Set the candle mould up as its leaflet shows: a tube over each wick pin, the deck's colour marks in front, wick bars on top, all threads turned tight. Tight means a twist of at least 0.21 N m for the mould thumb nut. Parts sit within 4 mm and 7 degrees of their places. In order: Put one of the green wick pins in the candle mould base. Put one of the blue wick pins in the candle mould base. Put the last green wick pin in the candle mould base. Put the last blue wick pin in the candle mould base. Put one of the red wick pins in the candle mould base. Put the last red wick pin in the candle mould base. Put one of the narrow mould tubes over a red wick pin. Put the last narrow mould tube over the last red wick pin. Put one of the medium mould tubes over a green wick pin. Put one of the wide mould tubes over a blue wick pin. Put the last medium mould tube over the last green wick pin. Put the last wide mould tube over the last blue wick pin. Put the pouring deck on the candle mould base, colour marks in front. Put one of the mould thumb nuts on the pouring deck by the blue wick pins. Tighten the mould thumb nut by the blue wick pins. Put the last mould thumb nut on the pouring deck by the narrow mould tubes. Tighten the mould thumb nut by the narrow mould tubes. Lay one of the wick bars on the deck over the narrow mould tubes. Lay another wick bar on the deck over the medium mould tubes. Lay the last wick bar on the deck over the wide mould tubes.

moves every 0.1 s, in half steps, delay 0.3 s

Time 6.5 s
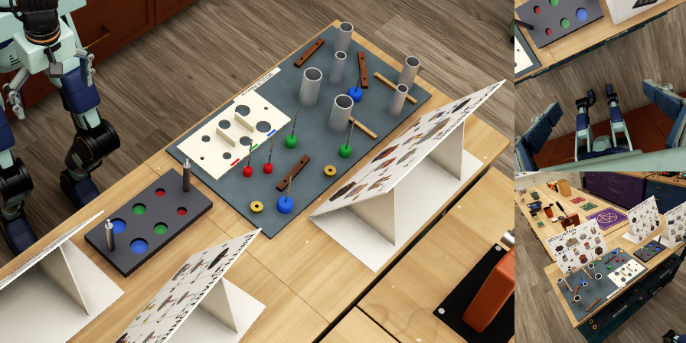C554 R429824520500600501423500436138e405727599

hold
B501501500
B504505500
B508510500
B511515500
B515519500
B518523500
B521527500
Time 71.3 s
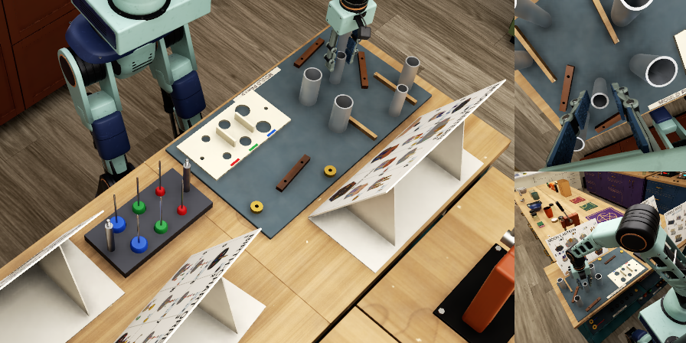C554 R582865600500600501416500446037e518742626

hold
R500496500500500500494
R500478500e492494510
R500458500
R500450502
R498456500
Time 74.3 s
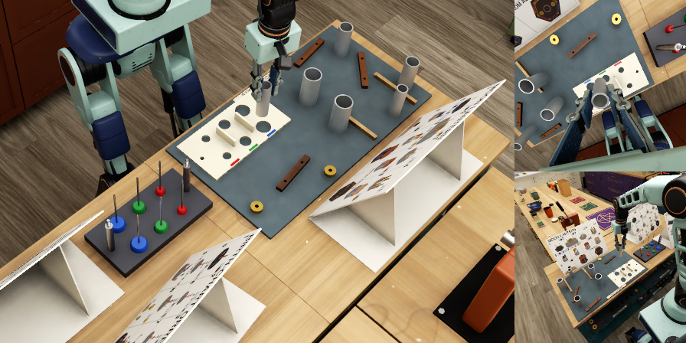C554 R531832539500600501416501446027e490728607

R434494422
R434494424e513516458
R434494422
R434496422
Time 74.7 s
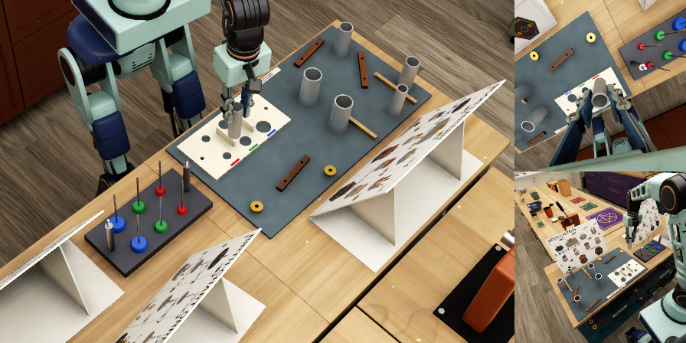C554 R516830522500600502416501446027e492730599

R438500426
R442500432
R455502447
R469504465
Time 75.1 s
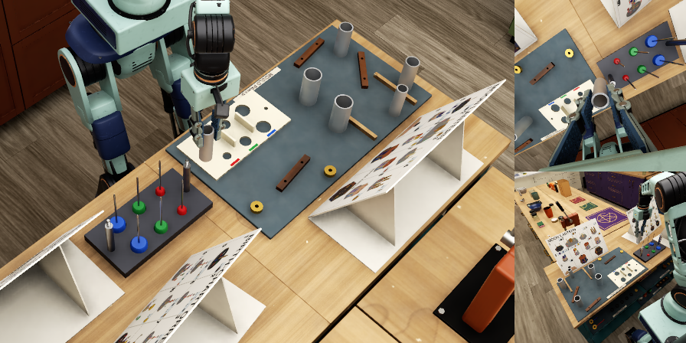C554 R502829505500600502416501446027e493735587

R485502482
hold
hold
hold
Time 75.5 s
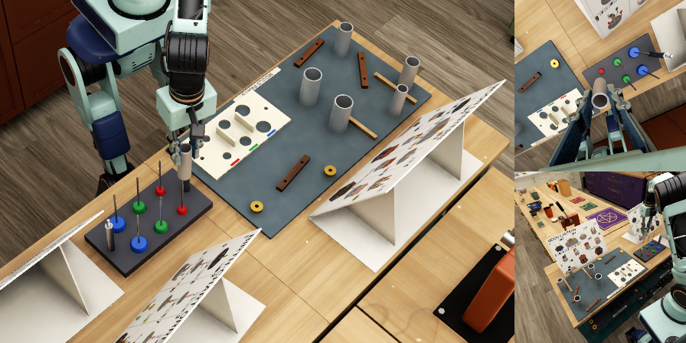C554 R495830496500600501416501446027e493738580

R498524500
R498552500
R500574500
R500580500e519522481
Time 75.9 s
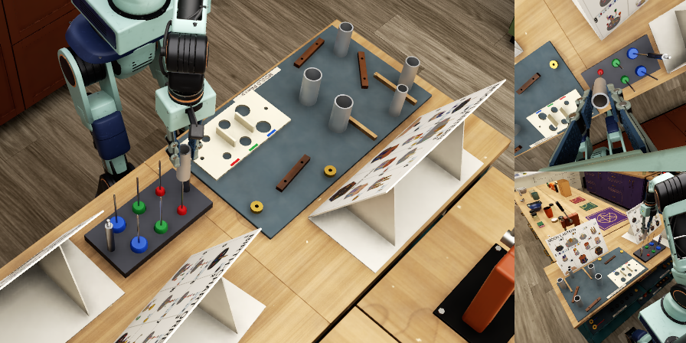C554 R495831496500600501416500446027e493739580

R500582502e521524479
R500578502e517522478
R500560500
R500544500
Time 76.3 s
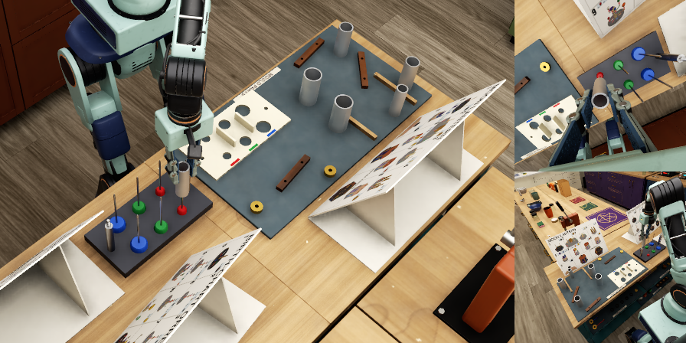C554 R495849496500600501416500446027e497743575

R500530500
R500520500
R500516500
R500514500
